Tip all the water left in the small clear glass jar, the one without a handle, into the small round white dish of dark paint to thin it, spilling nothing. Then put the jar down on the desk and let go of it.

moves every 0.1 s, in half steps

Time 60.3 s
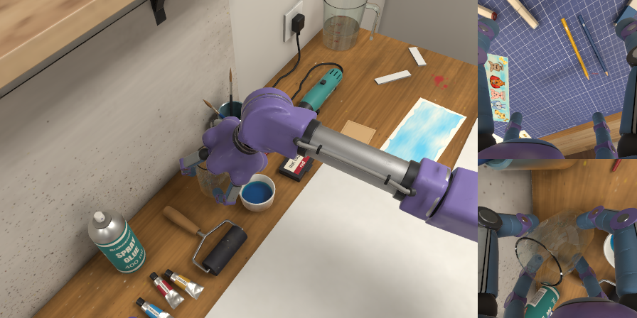C552 R473672374456585528514537408079t500451677i550500678m500549678r451500678 L423655200500600500538500593196t500610679i610500679m500390679r390500679

hold
hold
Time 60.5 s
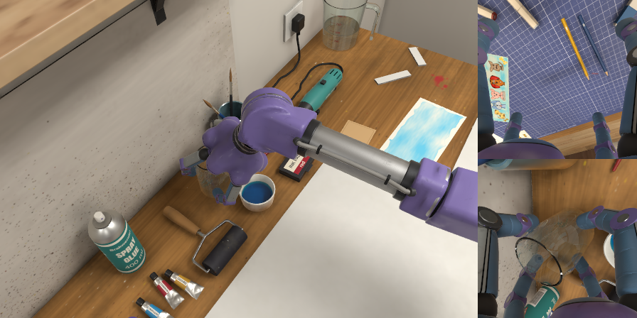C552 R473672374456585528514537408079t500451677i550500678m500549678r451500678 L423655200500600500538500593196t500610679i610500679m500390679r390500679

hold
R500500500
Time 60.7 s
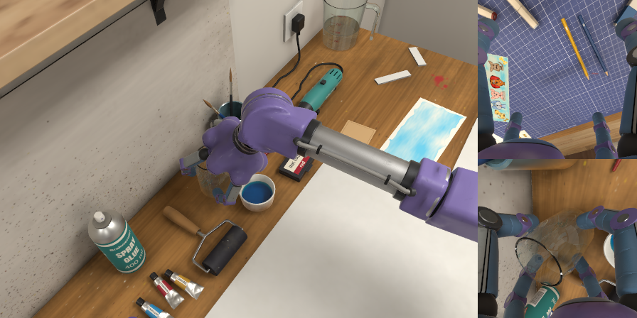C552 R473672374456585528514537408079t500451677i550500678m500549678r451500678 L423655200500600500538500593196t500610679i610500679m500390679r390500679

hold
hold
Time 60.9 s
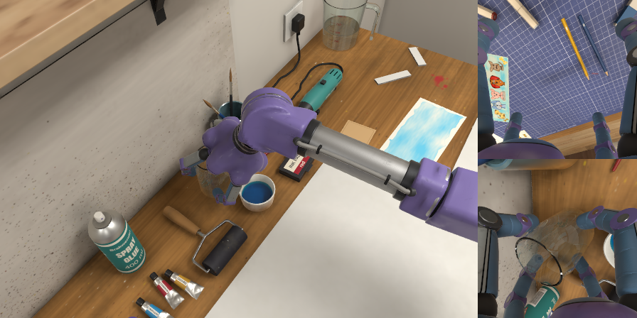C552 R473672374456585528514537408079t500451677i550500678m500549678r451500678 L423655200500600500538500593196t500610679i610500679m500390679r390500679

hold
hold
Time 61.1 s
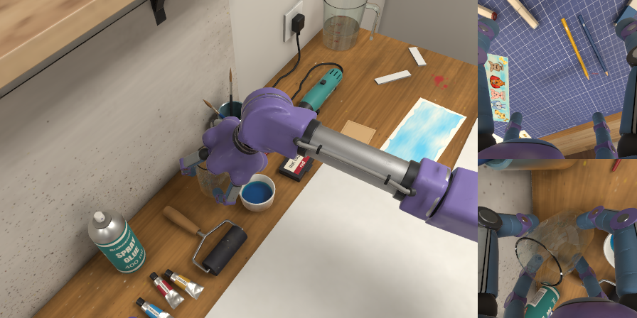C552 R473672374456585528514537408079t500451677i550500678m500549678r451500678 L423655200500600500538500593196t500610679i610500679m500390679r390500679

hold
hold
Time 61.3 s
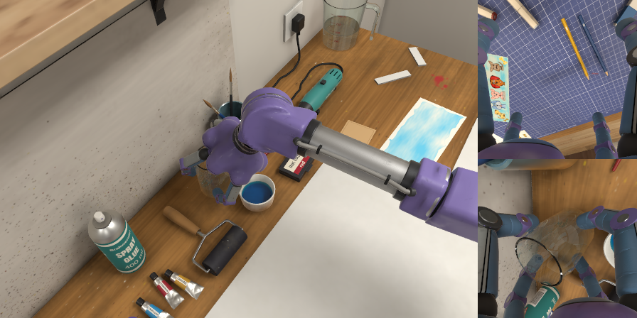C552 R473672374456585528514537408079t500451677i550500678m500549678r451500678 L423655200500600500538500593196t500610679i610500679m500390679r390500679

hold
hold
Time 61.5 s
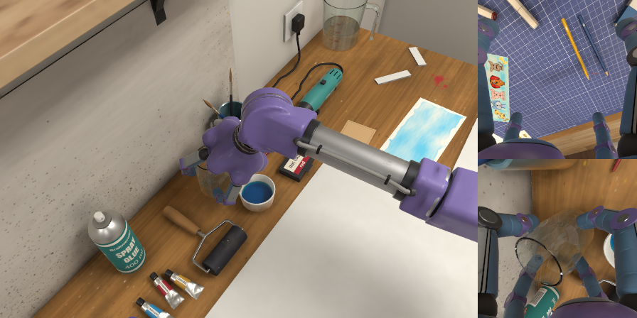C552 R473672374456585528514537408079t500451677i550500678m500549678r451500678 L423655200500600500538500593196t500610679i610500679m500390679r390500679

Rt500511497i479503493m504480493r515498496
Rt500503499i495501499m501495499r504500499
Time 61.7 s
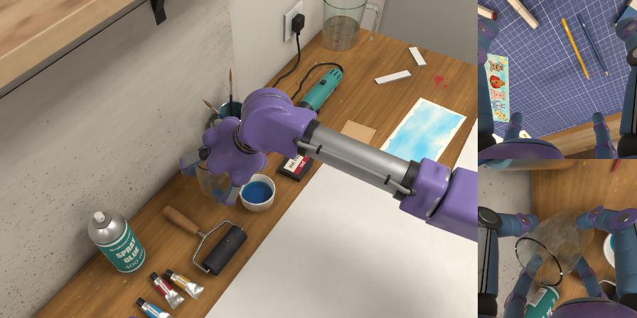C552 R473672374456585528514537408079t500451678i550500678m500550678r451500678 L423655200500600500538500593196t500610679i610500679m500390679r390500679

Rt500498500i501500500m500501500r499500500
Rt500497500i503500500m500503500r497500500
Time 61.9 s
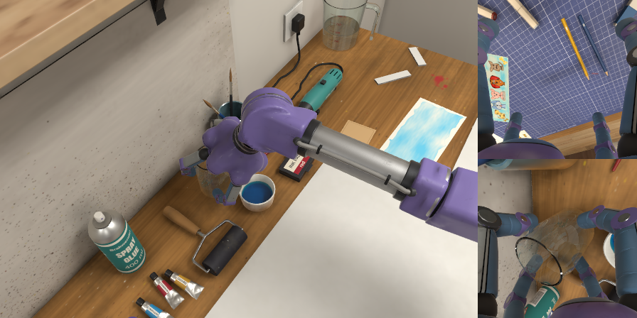C552 R473672374456585528514537408083t500449678i552500678m500551678r450500678 L423655200500600500538500593196t500610679i610500679m500390679r390500679

Rt500494500i506500500m500507500r493500500
Rt500488500i512500500m501513500r487500500
